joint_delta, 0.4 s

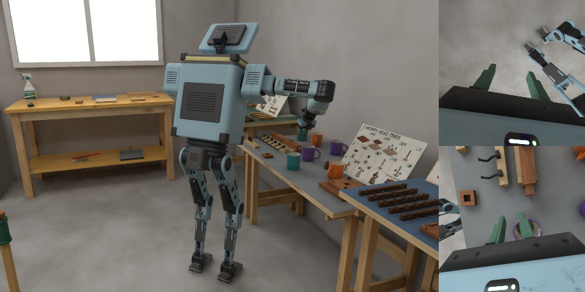R joints 79 89 -90 114 91 -43 -31, 383 -414 155, 27 33 -91, 77 -64 0, 27. L joints 90 46 -106 140 60 -82 38, 257 170 147, 0 0 -100, -86 -51 0, 66. Torso joints 476. Base. Camera -1642 -869 706, 85 43 -29, 45 -89 0

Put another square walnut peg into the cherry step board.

R504424516507435447512500 L500500500500500500499500 B500500500
